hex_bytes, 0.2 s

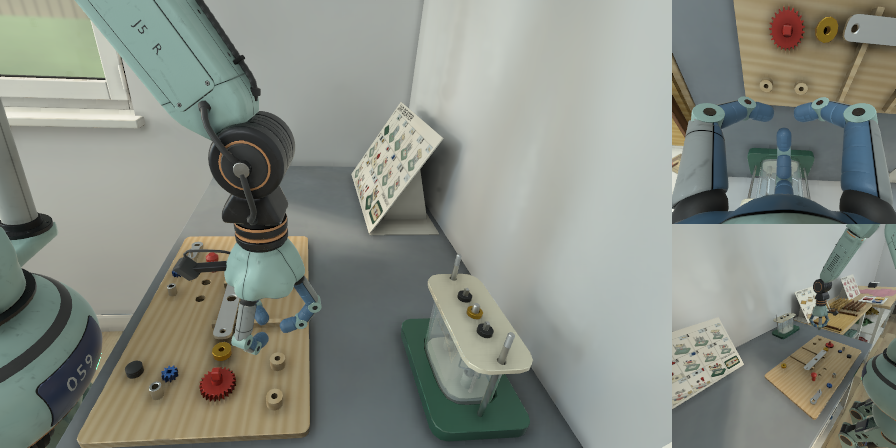R -74 372 351, 1 100 0, 36 -1 93, 26, tips 0 -21 132, 18 11 132, -18 10 132. Base. Camera 492, 2 49 87, 100 -4 0

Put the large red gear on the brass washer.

9D66FD8C68087FC7D9D11800800800800800800800800800800800800
